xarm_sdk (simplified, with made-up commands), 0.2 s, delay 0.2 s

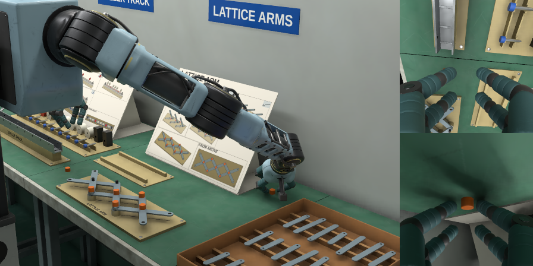R 626 -229 27, 44 56 -70, -79 62 0, 23, tips 18 -19 131, 19 20 131, -19 19 131, -19 -19 131. L 328 335 131, 2 -14 -99, 100 9 1, 23, tips 19 20 131, 19 -20 131, -19 -20 132, -19 20 131. Base. Camera -491 -1167 662, 63 70 -32, 74 -67 1
right.set_servo_cartesian([625.7, -228.6, 26.8, 179.8, 45.4, -128.3])
right.set_gripper_position(171)
right.move_thumb(18.5, -19.1, 130.9)
right.move_index(18.6, 19.7, 130.9)
right.move_middle(-18.6, 18.8, 131.1)
right.move_ring(-18.6, -19.1, 131.3)
left.set_servo_cartesian([327.6, 334.8, 131.1, 179.7, 8.0, 95.0])
left.set_gripper_position(178)
left.move_thumb(18.7, 19.8, 131.2)
left.move_index(18.6, -19.8, 131.3)
left.move_middle(-18.6, -20.5, 131.7)
left.move_ring(-18.6, 20.1, 131.3)
base.move(0.0, 0.0, 0.0)

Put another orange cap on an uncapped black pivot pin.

right.set_servo_cartesian([625.2, -228.3, 25.4, 179.7, 45.2, -128.3])
right.set_gripper_position(24)
right.move_thumb(18.4, -14.2, 130.9)
right.move_index(18.6, 15.6, 130.8)
right.move_middle(-18.6, 13.8, 131.1)
right.move_ring(-18.6, -14.1, 131.3)
left.set_servo_cartesian([327.5, 334.8, 130.9, 179.7, 8.1, 95.0])
left.set_gripper_position(177)
left.move_thumb(18.7, 19.5, 131.4)
left.move_index(18.6, -20.5, 131.4)
left.move_middle(-18.6, -21.0, 131.5)
left.move_ring(-18.6, 20.6, 131.2)
base.move(-0.1, 0.0, 0.0)
